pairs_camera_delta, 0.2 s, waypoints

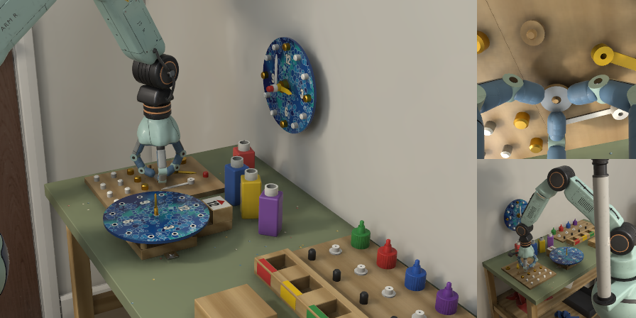R -173 41 1768, 0 91 41, 95 13 -29, 24, tips 0 -21 133, 17 10 133, -17 10 132. Base. Camera 779, 1 -91 -41

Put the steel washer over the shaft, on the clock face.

position x=+0 y=+0 z=+0 grip=-4 thumb thumb_x=+0 thumb_y=-1 thumb_z=+0 index index_x=+0 index_y=+0 index_z=-1 middle middle_x=+4 middle_y=-3 middle_z=+0 | base forward=+0 left=+0 turn_left=+0.0
